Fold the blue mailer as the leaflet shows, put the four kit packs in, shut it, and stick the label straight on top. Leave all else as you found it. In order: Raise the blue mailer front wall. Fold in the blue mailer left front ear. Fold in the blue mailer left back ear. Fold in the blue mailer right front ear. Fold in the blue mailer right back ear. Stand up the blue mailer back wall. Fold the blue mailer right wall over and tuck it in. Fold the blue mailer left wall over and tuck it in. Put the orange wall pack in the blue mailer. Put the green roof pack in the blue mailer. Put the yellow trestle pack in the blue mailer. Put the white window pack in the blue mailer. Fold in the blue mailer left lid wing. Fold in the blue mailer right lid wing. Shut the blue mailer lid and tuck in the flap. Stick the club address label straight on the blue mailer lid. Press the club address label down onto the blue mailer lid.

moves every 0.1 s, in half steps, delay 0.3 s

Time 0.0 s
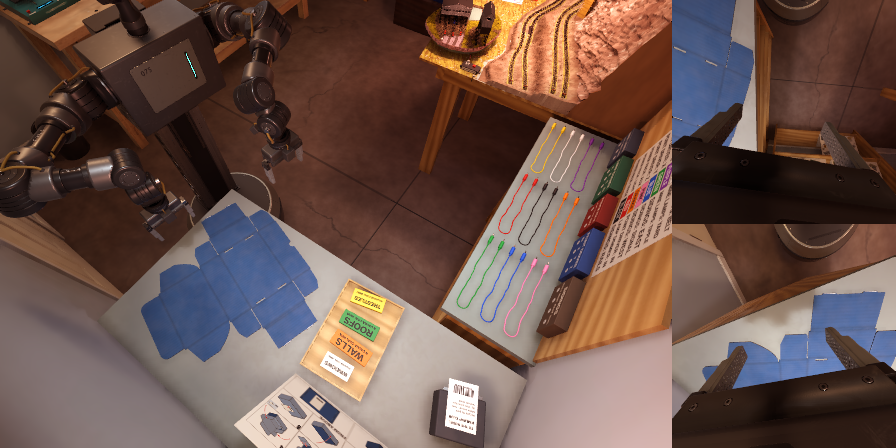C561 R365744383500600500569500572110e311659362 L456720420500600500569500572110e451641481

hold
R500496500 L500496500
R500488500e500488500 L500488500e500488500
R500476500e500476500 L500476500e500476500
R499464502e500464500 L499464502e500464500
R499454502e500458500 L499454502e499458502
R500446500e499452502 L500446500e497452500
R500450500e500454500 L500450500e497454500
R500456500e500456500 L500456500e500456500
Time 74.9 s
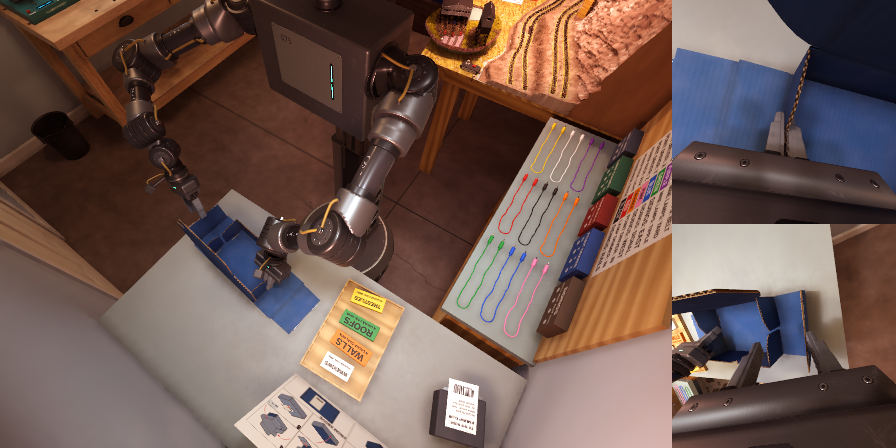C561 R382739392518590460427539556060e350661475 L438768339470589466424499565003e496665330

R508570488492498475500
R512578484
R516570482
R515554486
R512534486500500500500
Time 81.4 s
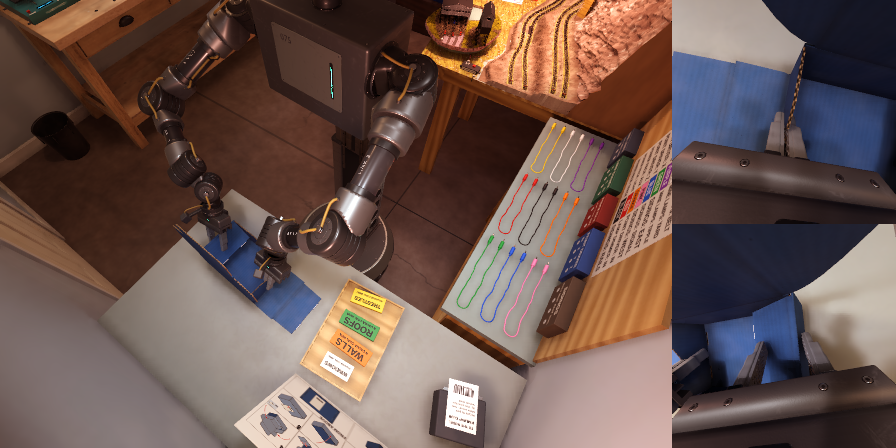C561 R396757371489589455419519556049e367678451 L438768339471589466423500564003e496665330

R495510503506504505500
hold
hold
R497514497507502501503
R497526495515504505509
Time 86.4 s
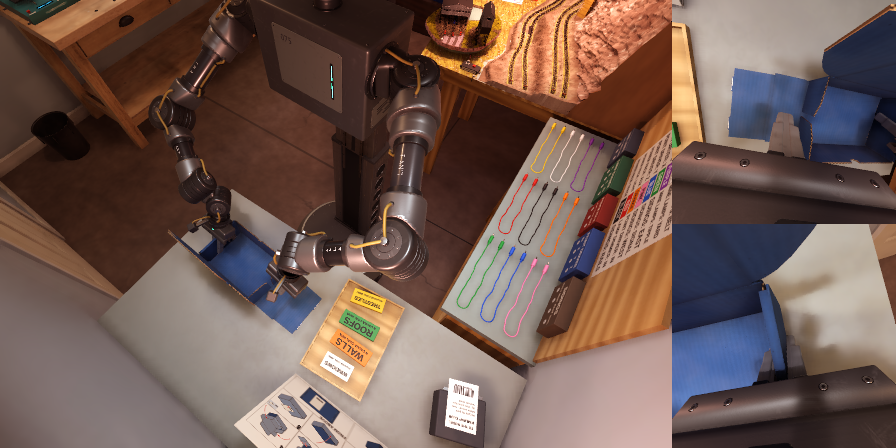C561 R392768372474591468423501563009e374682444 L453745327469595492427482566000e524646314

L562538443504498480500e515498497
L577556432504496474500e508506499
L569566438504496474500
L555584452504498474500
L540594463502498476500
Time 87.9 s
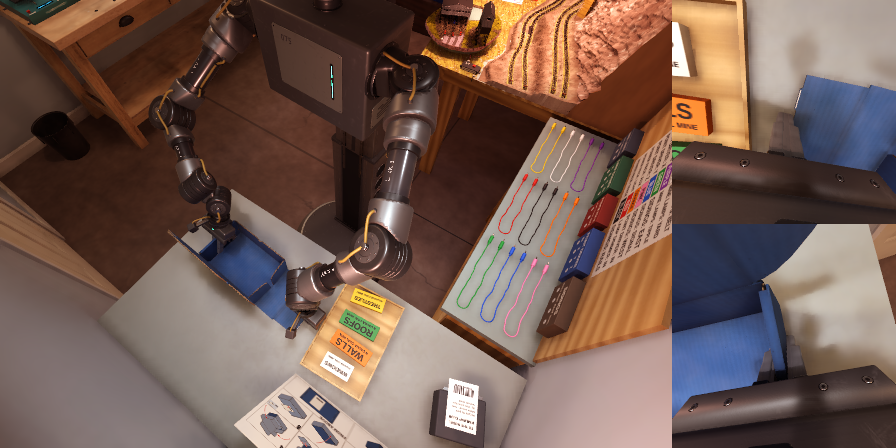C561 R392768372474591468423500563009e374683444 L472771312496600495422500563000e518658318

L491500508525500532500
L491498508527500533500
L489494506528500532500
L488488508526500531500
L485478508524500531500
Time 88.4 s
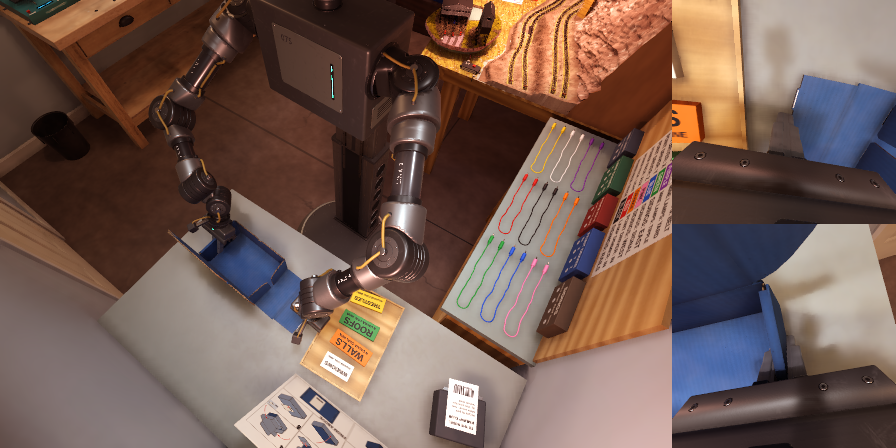C561 R392768372474591468423500563009e374683444 L471771312480598507424480561000e527659317

L482472511522502530500
L477466517519502524500
L472464523516500519500
L464464530511500512500e505488497
R497510497 L457470534506502508500
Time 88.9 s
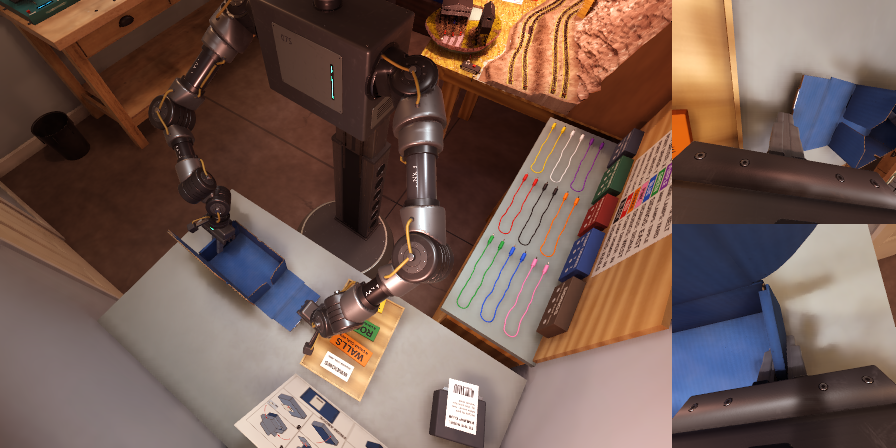C561 R392768372474591468423500564009e374683444 L470766313457586526433450554000e540662317

L458484530501506511500
L464494527497508516500
L473482522493506515500
L476462519490504512500
L480466514
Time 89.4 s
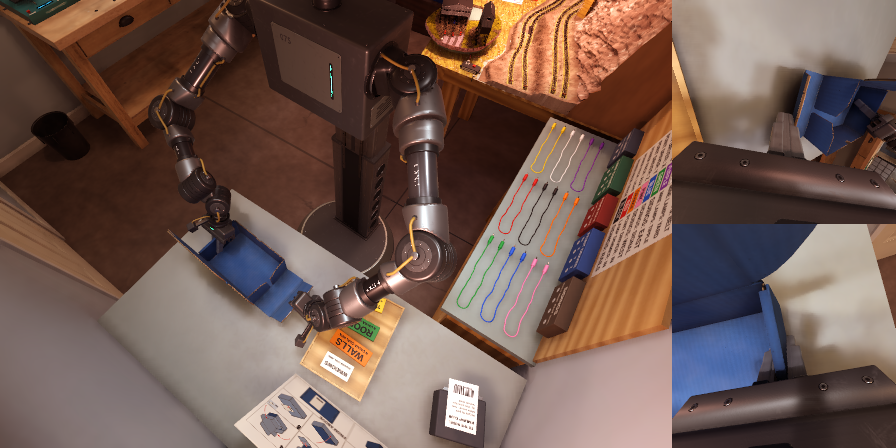C561 R392768373474591468423501564009e374682444 L462759320448580532440440553000e542660316

hold
L493498502
hold
L495498503499500502500
L474476518496500505500
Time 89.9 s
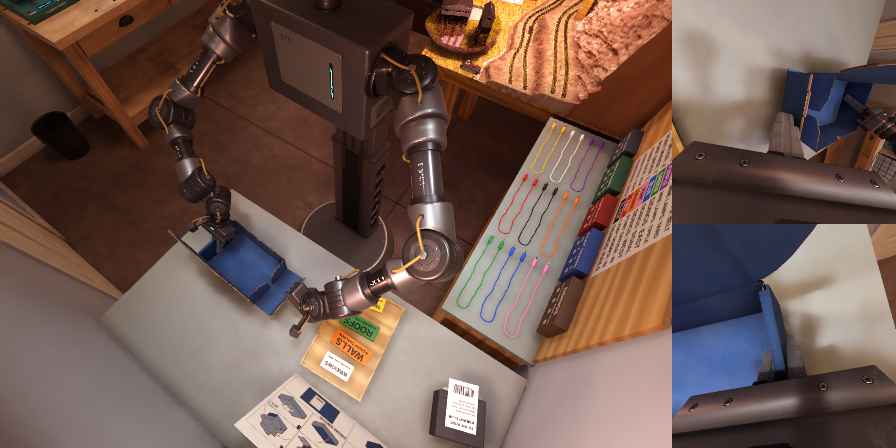C561 R392768372474591468423500563009e374682444 L458753323444578528445440558000e545659316

L454456535491500508518
L442456543489500509500
L442470543489500509538
L446488541489500506500
L456500536488500505500
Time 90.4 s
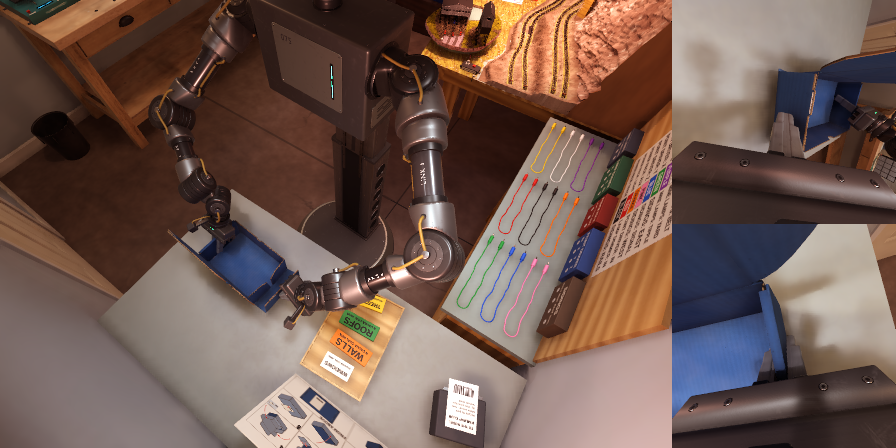C561 R392768372474591468423500563009e374682444 L453747327441577525447440560000e545658316

L472502523492500503500
hold
hold
hold
L480508511494498498516e473500501
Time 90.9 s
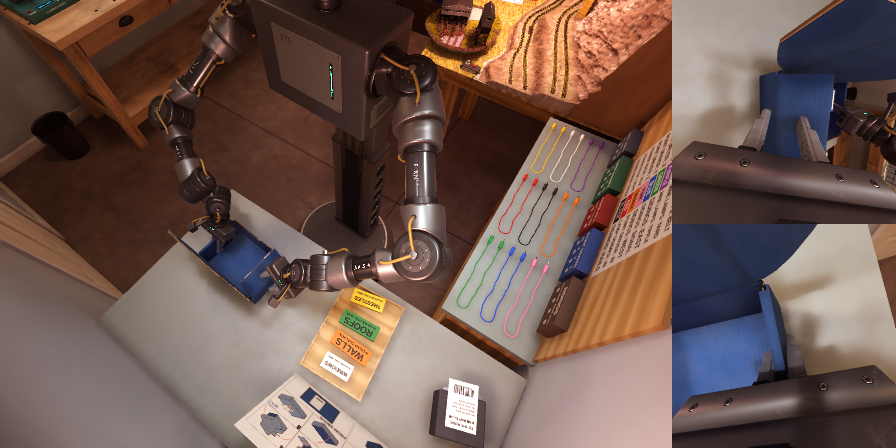C561 R392768372474591468423500563009e374682444 L442745335437575518450443565038e540660316

L459516526485496495525
L454520529479492490500
L463522521478490486518
L471526512477488483500
L479534506476486479497
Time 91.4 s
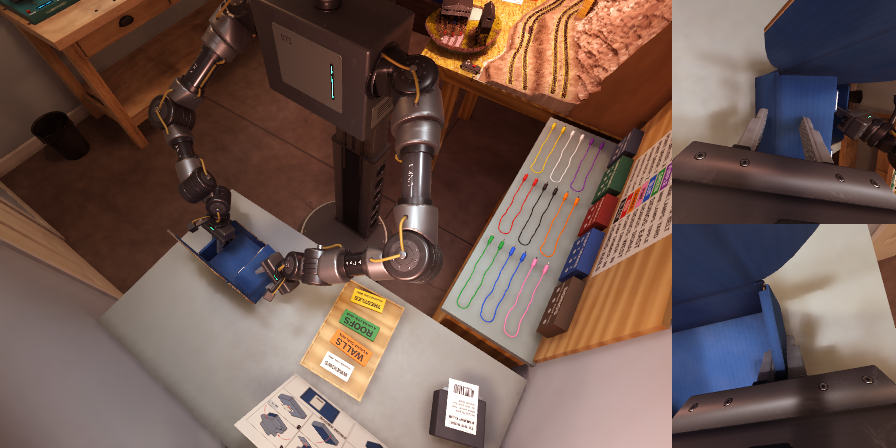C561 R392768372474591467422500563009e374682444 L438747338438578512448448568053e535660316

L486540501474486478500
L491544498476486476485
L499544492477484475500
L501544493480484475486
L505540488480484475500
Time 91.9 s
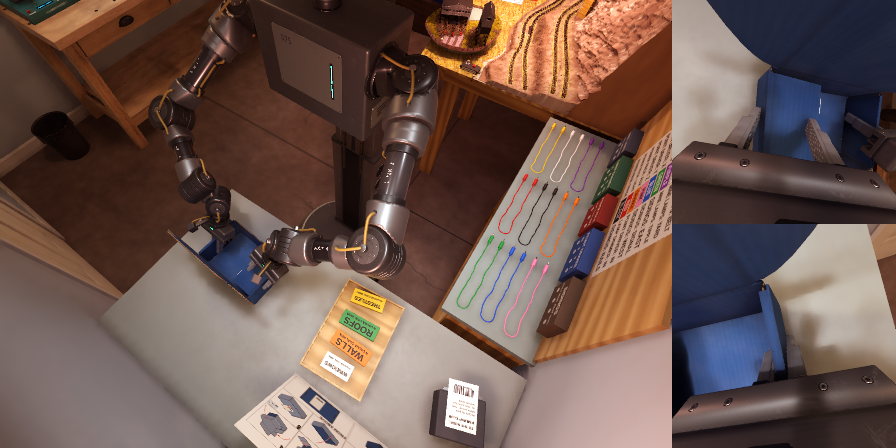C561 R391768372474591468423500564009e374682444 L433754341452587488434472570058e517663320

L503532490483486477500
L503522490489492485500
hold
hold
hold
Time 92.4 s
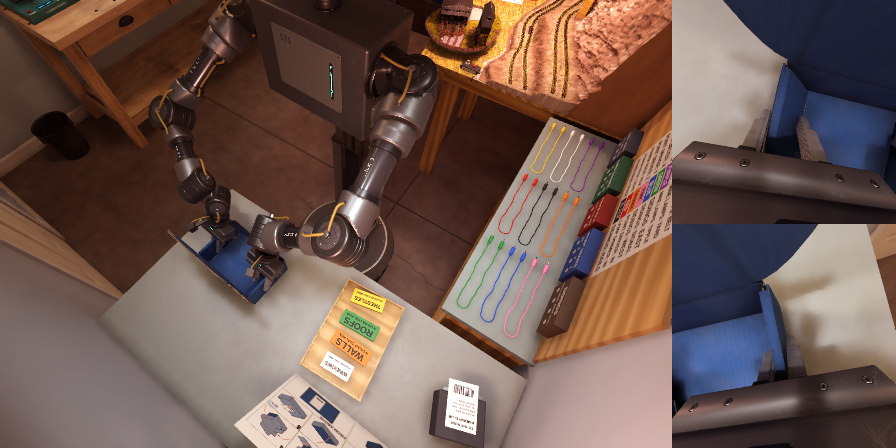C561 R391768373474591468423500564009e374683444 L434762339474591467422500563038e499667329

hold
L497514497501498493503
L495526496499496486509
L497530497494492482500
L502524494490492481496
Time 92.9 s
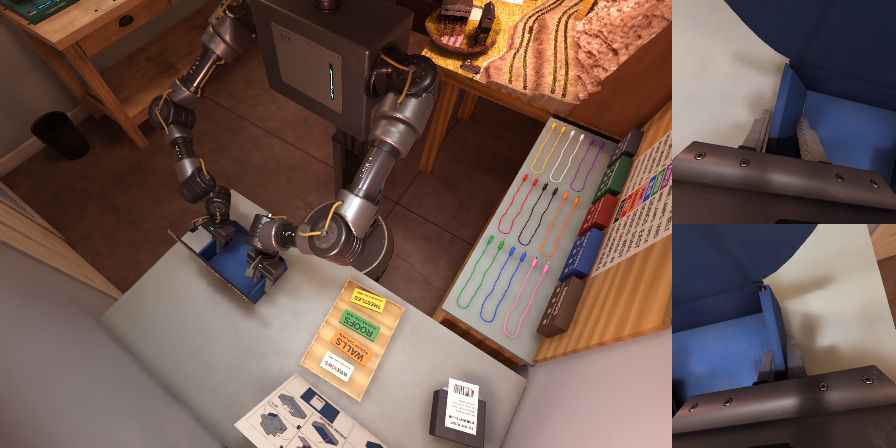C561 R391768372474591468423500564009e374682444 L435763338475591466422502562038e497667330

L505514494492494485500
L508508494497496492490
L509502492498498496490
L511500491498498499490
L510500488498500499490
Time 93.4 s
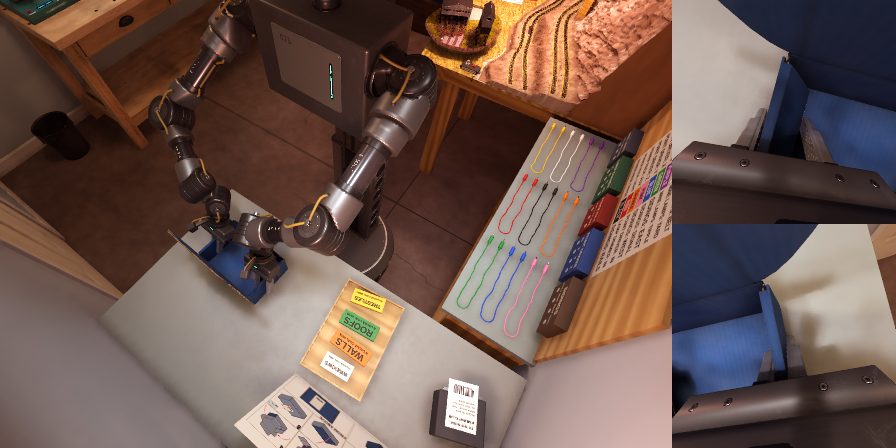C561 R391768372474591468423500564009e374682444 L435768337489591461420515558044e488671338

L509500489500500500490
L504498493505502504490
L501498496508506509490
L498498496510508513490e535488472
L497498497508508515490
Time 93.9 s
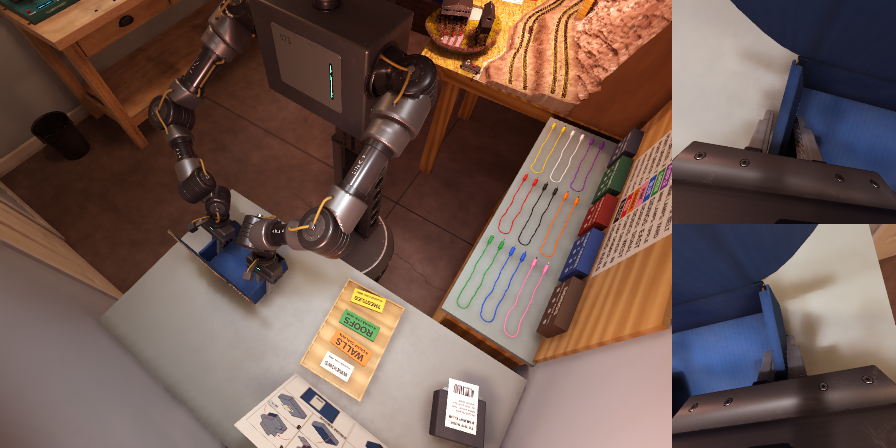C561 R392768372474591467422501563009e374682444 L437767336487592463420512558027e491670336

L497498497505504510491
L498500499502502504493
L498500499500500500495
L497500500500500500495
L497500500500500500495
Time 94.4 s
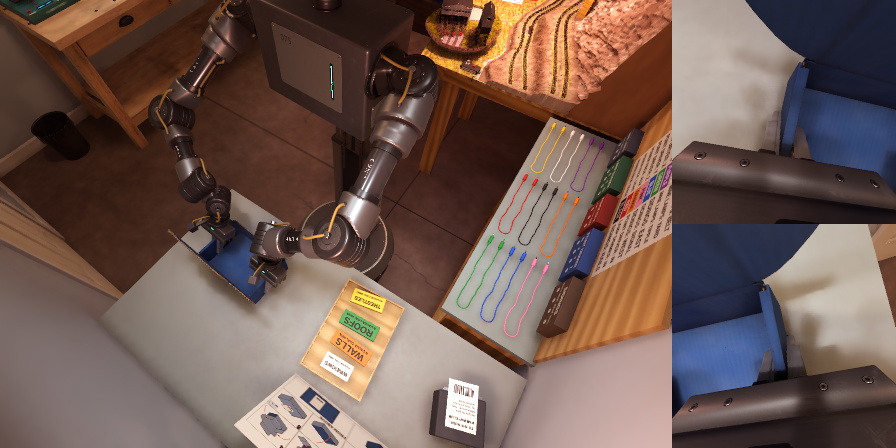C561 R392768372474591467422501563009e374682444 L437767336476592470422500563009e499668330

hold
L496502499499500502504
L494510498495500506500
L494518495489500509500
L495524496488500511500
L497530497491500508500
L498534499491500508500
